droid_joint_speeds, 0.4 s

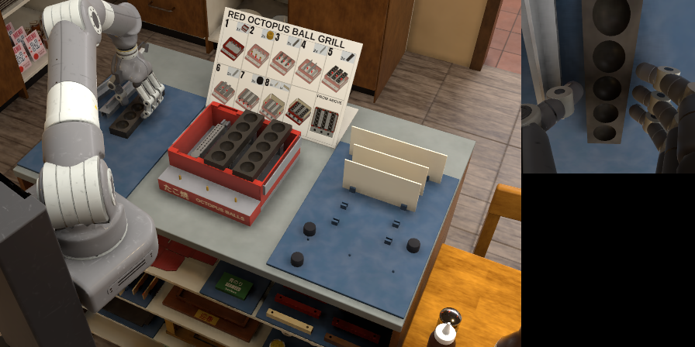R joints -50 69 -15 60 0 62 91, 581 477 889, 0 -1 -100, 27 -96 1, 62, tips 0 -44 175, 30 41 178, 0 41 178, -30 41 178. Torso joints 885. Base. Camera -349 -769 2146, 53 45 -72, 63 -77 -1

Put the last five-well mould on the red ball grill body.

[0.01, 0.06, 0.01, -0.04, 0.01, -0.03, 0.01, 0.59, 0.000, 0.000, 0.000, 0.000, 0.000, 0.000, 0.000, 0.000, 0.000, 0.000, 0.000, 0.000, 0.000, 0.000, 0.000, 0.000]
